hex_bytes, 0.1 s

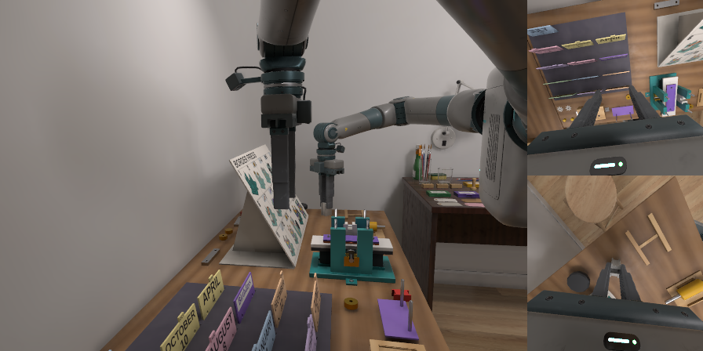R 217 323 1179, 0 100 0, 54 0 -84, 20. L 32 135 556, 0 100 0, 22 0 98, 65. Camera 363, -1 17 98, 100 3 0

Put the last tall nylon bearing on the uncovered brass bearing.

7EE82874A7FA80180DFFF8008008008008008007DD
